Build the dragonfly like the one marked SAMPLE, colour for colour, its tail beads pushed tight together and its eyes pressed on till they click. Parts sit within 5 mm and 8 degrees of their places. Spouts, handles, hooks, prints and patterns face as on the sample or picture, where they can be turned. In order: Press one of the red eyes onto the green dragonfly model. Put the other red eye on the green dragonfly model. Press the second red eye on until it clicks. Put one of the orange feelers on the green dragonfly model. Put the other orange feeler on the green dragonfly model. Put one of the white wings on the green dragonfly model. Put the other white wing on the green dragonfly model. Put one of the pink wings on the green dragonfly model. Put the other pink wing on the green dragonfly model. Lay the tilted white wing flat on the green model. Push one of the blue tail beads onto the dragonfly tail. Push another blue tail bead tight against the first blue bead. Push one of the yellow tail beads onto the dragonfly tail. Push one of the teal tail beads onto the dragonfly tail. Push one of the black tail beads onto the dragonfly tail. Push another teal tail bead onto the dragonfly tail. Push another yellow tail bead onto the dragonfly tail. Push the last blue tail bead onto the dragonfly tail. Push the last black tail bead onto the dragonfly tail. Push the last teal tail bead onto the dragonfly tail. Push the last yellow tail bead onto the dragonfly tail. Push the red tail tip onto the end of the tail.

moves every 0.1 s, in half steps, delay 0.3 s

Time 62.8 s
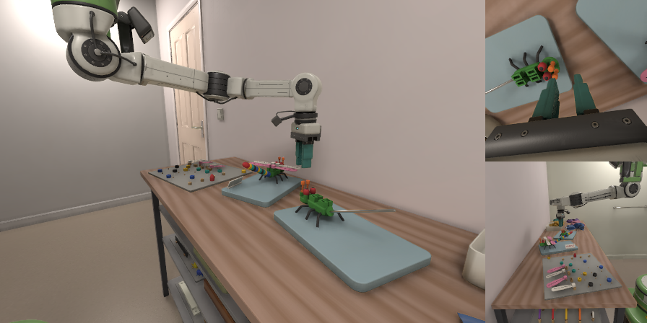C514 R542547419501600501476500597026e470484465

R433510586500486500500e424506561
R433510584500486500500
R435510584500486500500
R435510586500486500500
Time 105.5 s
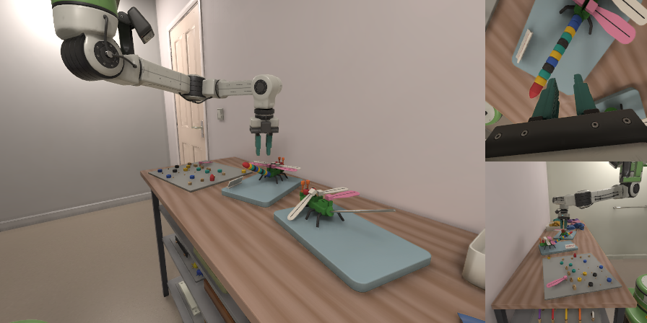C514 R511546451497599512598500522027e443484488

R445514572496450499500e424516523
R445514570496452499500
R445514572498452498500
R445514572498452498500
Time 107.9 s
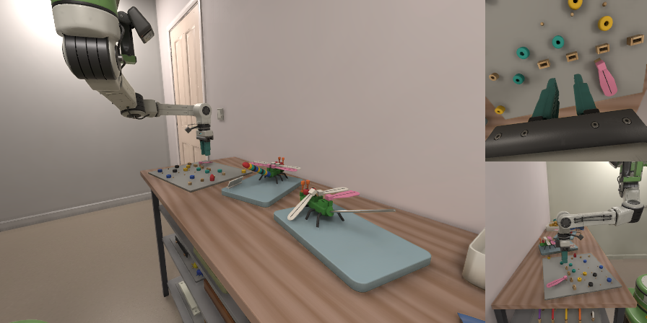C514 R443565547502600502424500565027e378499493

R487504520502488500500
R495500507
hold
R500498498500500500500
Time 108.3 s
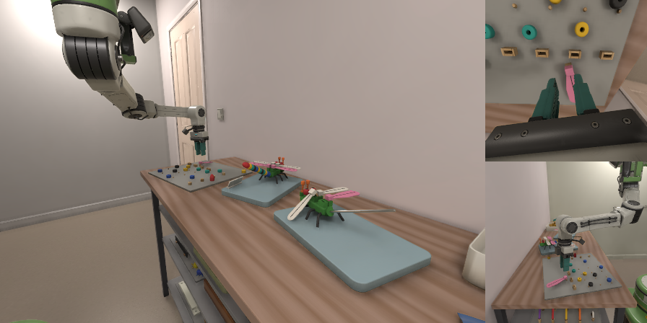C514 R437567556502600504413500549027e380499493

R500502498
R500516498
R502530498
R502538498
R500538500e510510499
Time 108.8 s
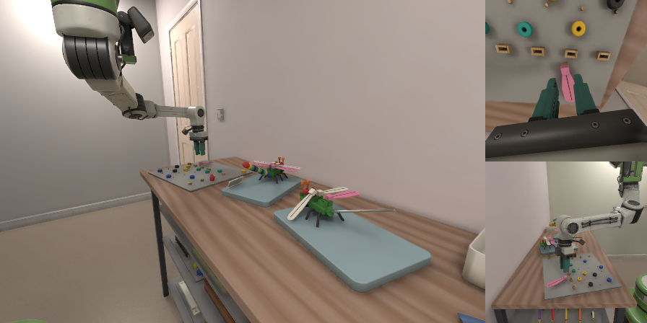C514 R436568556502600504413500549027e380500493

R500534500
R500524500
R500516498
R500506500
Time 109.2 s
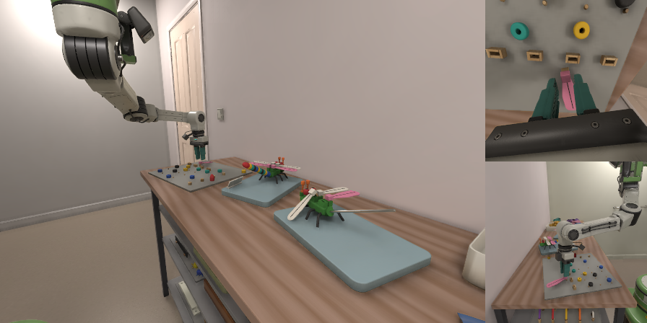C514 R436576556502600504413500549027e382503492

hold
R500500500
R500500500500500500496
hold
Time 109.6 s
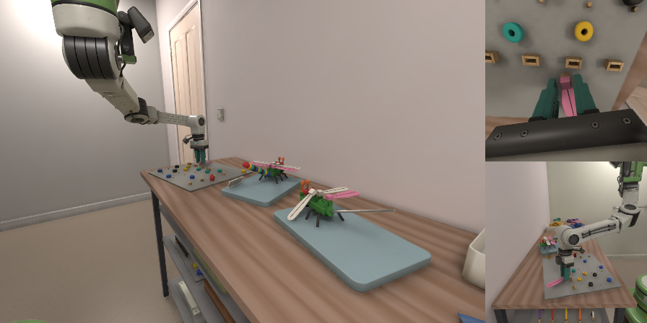C514 R437579556502600504413500549027e382504492

hold
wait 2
R500498498500500500496
hold
R500500500500500500496
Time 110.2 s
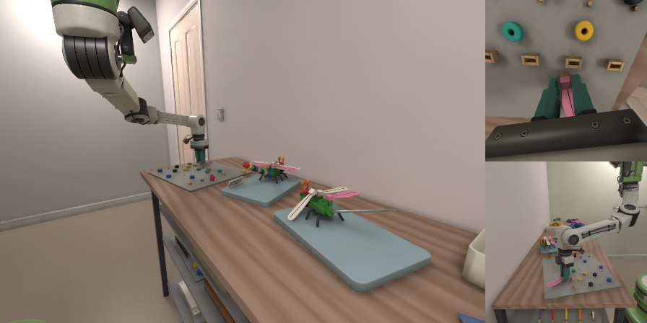C514 R437579556502600504413500549023e382504492

hold
R500500500500500500496
hold
hold
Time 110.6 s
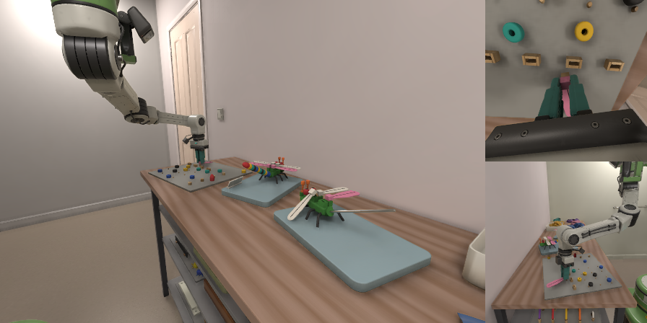C514 R437579556502600504413500549016e382504492

hold
R500500500500500500506
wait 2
R500480500
R501456496
R512434482
R524426466500502500500
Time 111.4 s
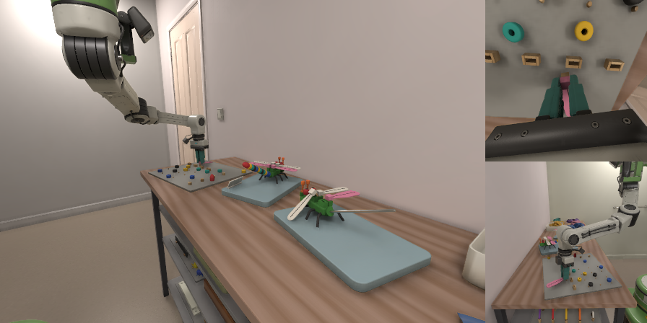C514 R437578556502600504413500549015e382503492

R534436453500508500500e480476505
R537454446500518500500e486482504
R536474451500532500500e492492501
R529484460500542498500e496496501
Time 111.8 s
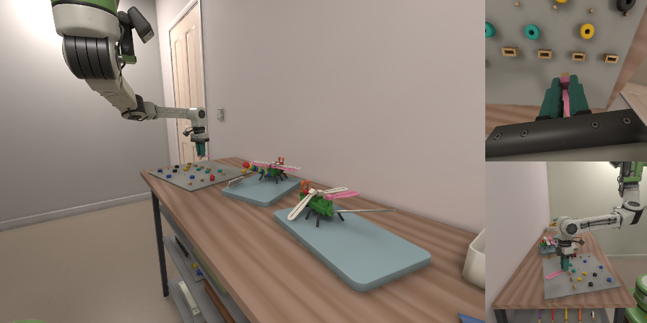C514 R441563549502600505414500551015e377498492

R532488455500548498500
R542488442500548498500
R553486428500548498500
R557484419500548498500e513498504
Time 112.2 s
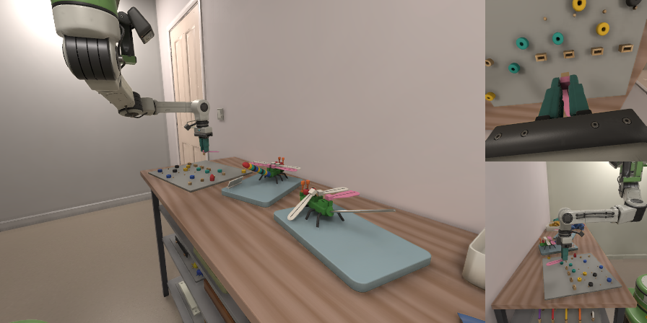C514 R447559541504600504429500570015e375497493

R559484417500550498500e517494506
R559484417500550498500e521496507
R559484417500548498500e529498508
R557484415500548498500e531498508
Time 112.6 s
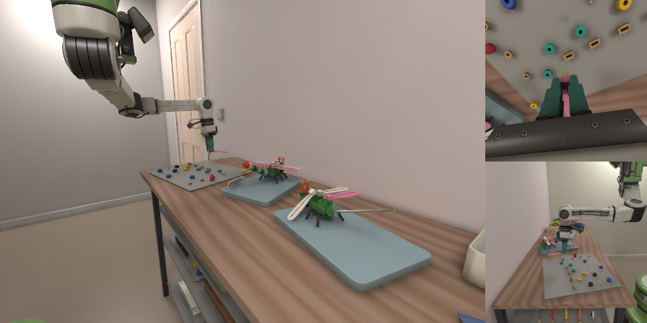C514 R460556522507600503463500593015e378497493

R559484415500548498500e538494509
R559484417500548498500e546492510
R559484417500548498500
R557484415500550498500
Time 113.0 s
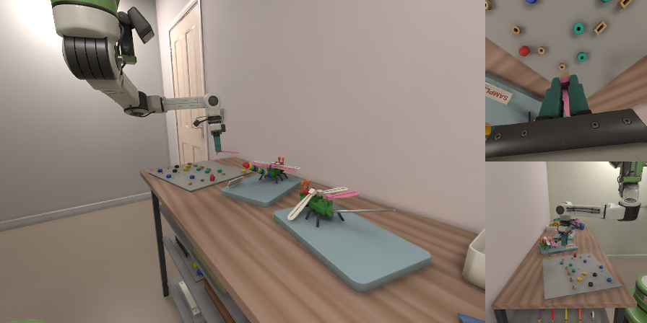C514 R472552504509600500499500600015e385496495

R557484415499550496500
R559484417497548496500e563494503
R559484417498548498500e571488502
R557484417498548498500e575486500
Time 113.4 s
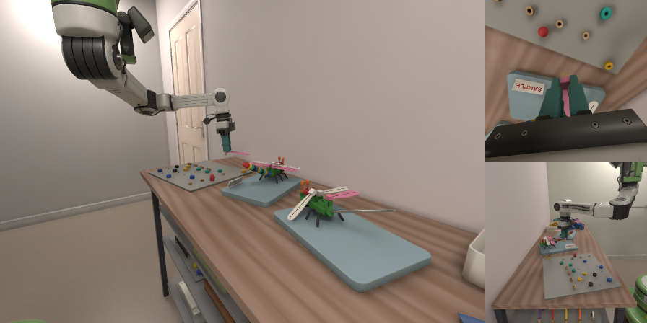C514 R483550488510599497531500595015e397495496

R557484415500548498500
R557482415498548498500
R557482415498548498500
R557484417498548498500
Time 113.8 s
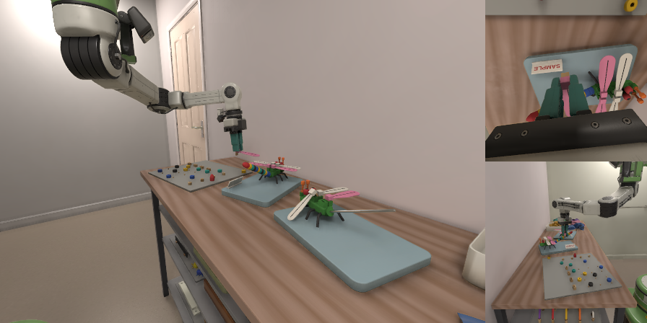C514 R497546468509599492566500575015e413493496

R557486417498548498500e585488476
R557484417498548498500e585484472
R555484416498548498500e584486466
R555484416498548498500e585486460
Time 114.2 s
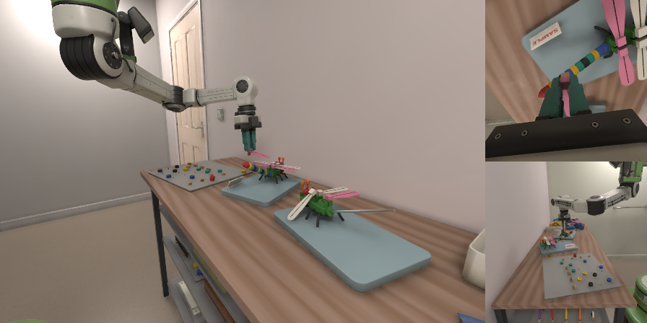C514 R508543452506599488586501550015e431491491

R555484418498548498500
R555484418498548498500
R555484418498548498500
R555484418498548498500
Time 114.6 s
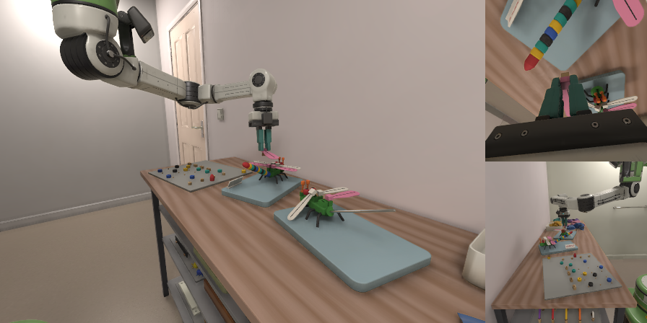C514 R520539434502599485599501516015e450488483

R553486420498548500500e573482433
R552492422498548500500e573478427
R548496427498548500500
R547502431498548498500
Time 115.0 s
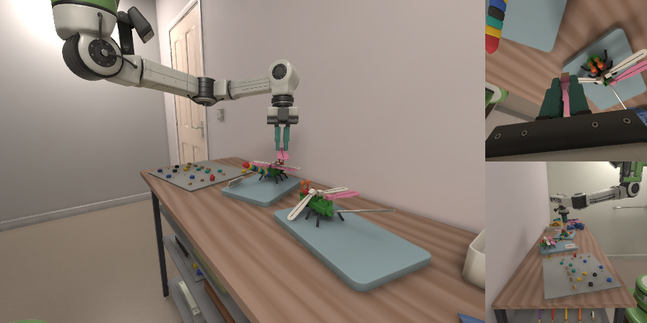C514 R531536416496599484598500480015e467485469

R543508435498548500500
R538516442498548500500
R535524449498550500500
R530534455498550500500
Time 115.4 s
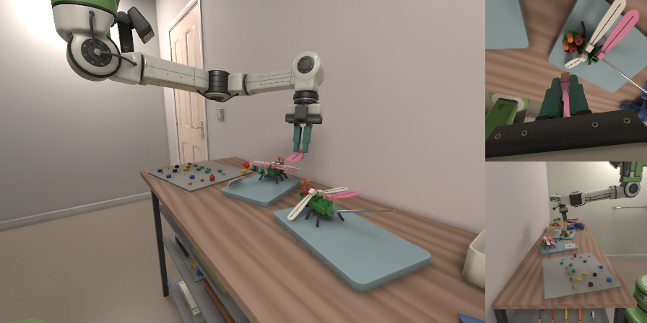C514 R542536400490598484584500446015e480483451

R523548464498548500500
R517558475500546500500
R510554486500536500500
R503542494500526500500
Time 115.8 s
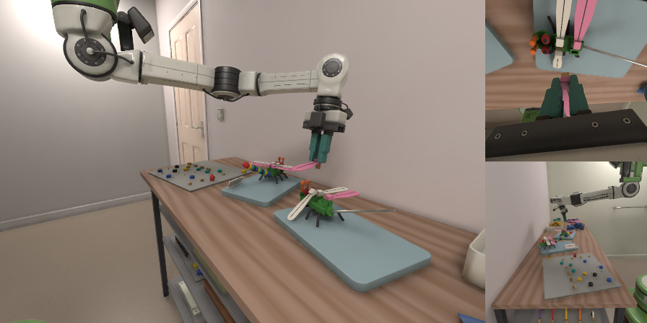C514 R549542389483598488559500419015e487484434

R500522500
R500506500500504500500
hold
hold
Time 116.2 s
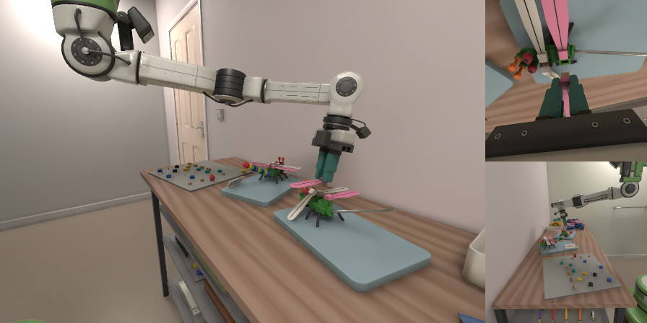C514 R551553387480598492538500408015e488488427

R500512500500500498500e499500504
R498524500
R498528500500500498500
R500526498
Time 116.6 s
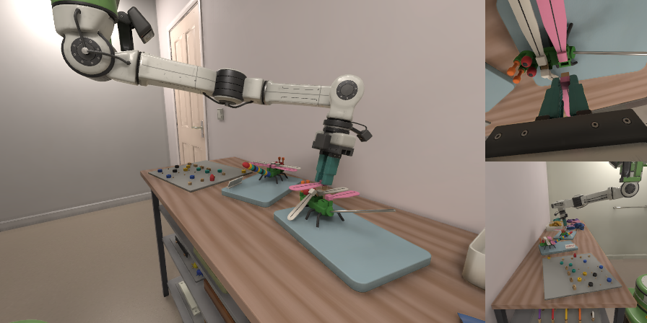C514 R551553387480598492537500407015e488488427

R500522498
R500514498
R500510500
R500510500
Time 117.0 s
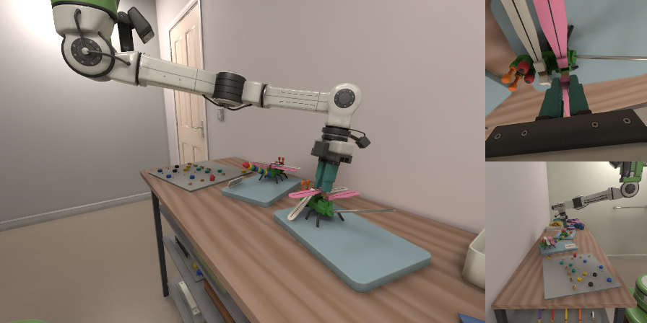C514 R550559387481598492537500407015e488490426

R498512500
R498514500
R500520500
R500520500
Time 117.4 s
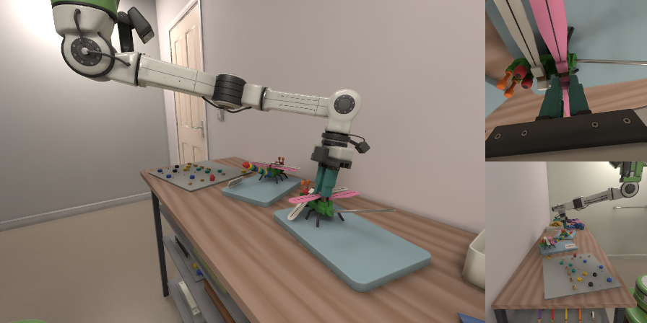C514 R550562387481598492537500407015e487492426

hold
R500508500
hold
hold
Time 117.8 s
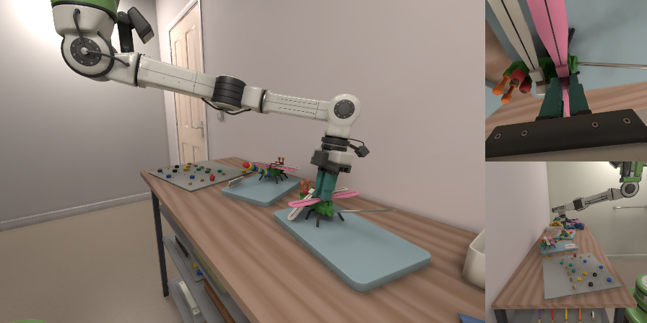C514 R550564387481598492537500407015e487493425

R500504500
R500500500500500500510
R500500500500500500505
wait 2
R500498500
hold
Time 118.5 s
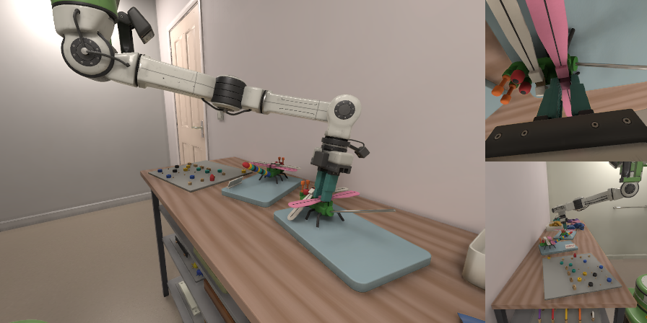C514 R550565387481598492537500407024e487493425

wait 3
R498480500
R498462500502500498504
R497460505505500489500
R495470507507500481500
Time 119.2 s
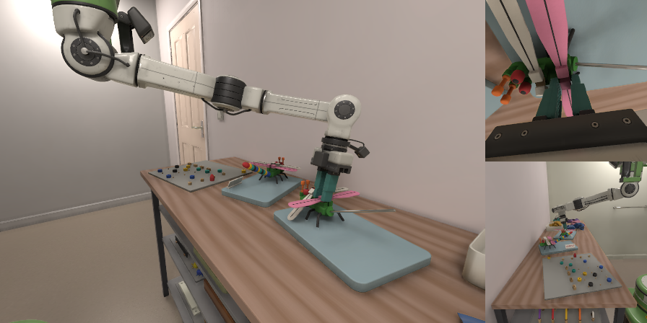C514 R550564387481598492537500407020e487492425

R493482511511500474500e483482563
R491492511512500470500e480484561
R490498514514500468500e480484557
R490498516513500466500e481486551
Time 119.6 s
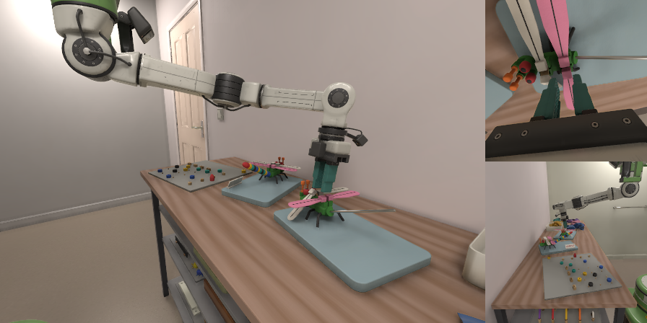C514 R550557388492600496537500407024e485488436

R490498514513500466500e482484545
R490496514512498468500
R490496514514498468500
R489496512514500468500
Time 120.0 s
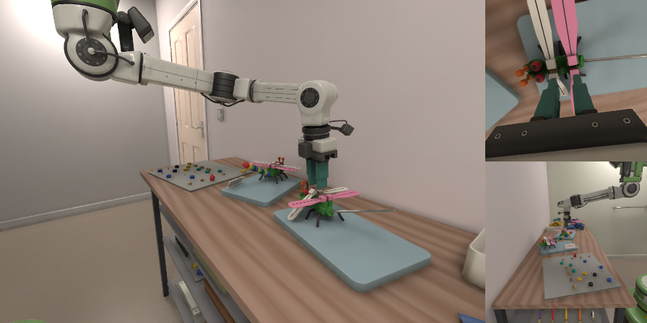C514 R548556391516598506537500407024e481485447

R491494509510500472500
R493494509507500479500
R497498505504500487500
hold
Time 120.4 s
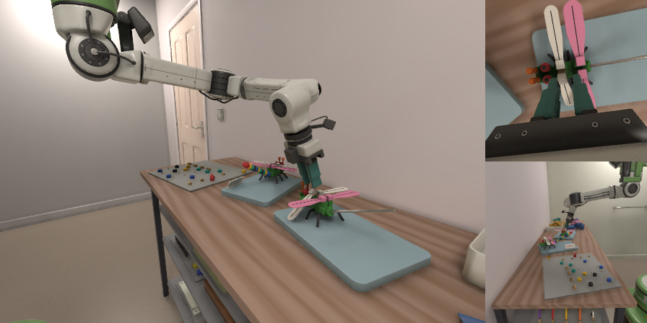C514 R546555393539591515538499407024e479482453

R500500500502500500500
hold
R500502500
R500512500500500502500
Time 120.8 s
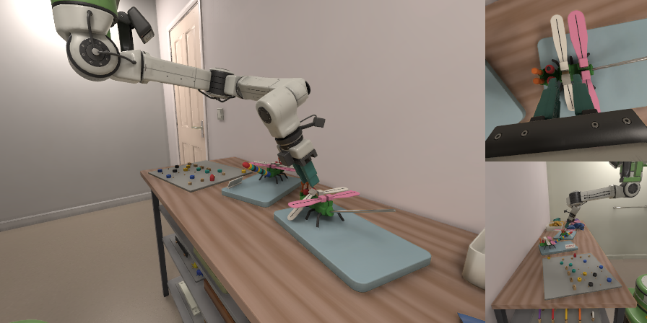C514 R545555394547587517538498407024e478482454

R502524502498502502500
R504528501498502502500
R505526503
R502520502
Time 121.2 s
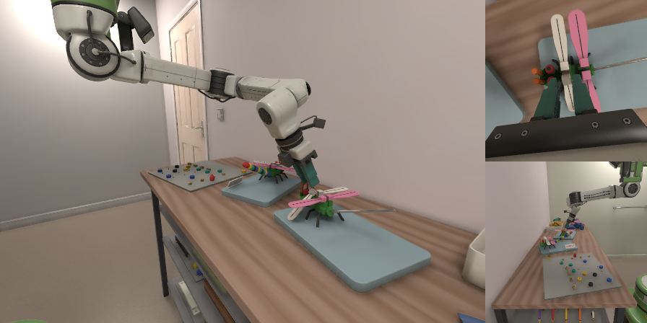C514 R545557395546587518538499407024e478484453

R502516502
R502510502
hold
R500500500
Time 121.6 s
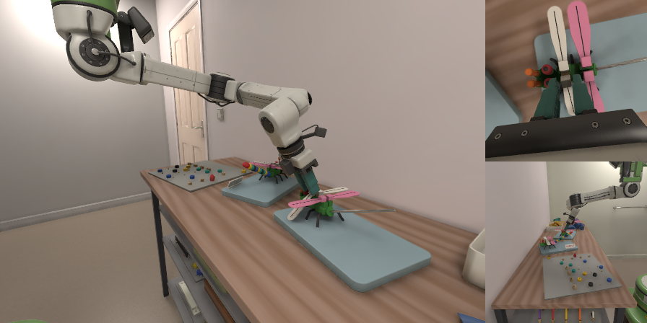C514 R546562395545588517537499407024e478487453

R500500500500500500496
hold
hold
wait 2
R498498500500500500496
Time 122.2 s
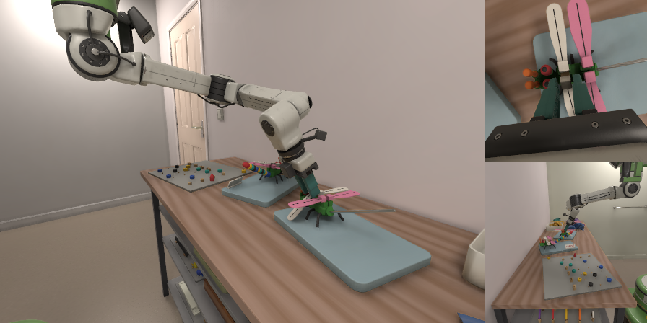C514 R546563395545588517537499407024e478487453

hold
R500500500500500500496
hold
hold
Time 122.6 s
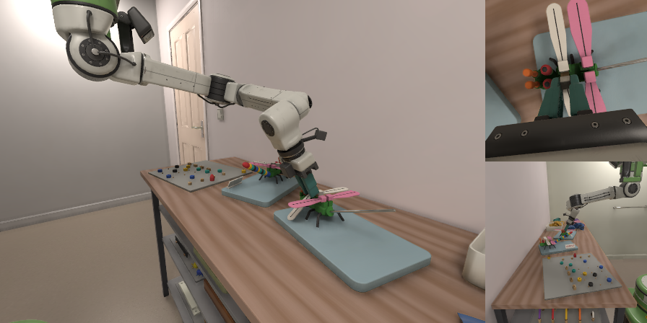C514 R546563395545588517537499407016e478487453

R500500500500500500506
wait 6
R495492497500500502500e502490500
R489484495499500506500e502484502
R492484497494500515500
R498490500489500526500
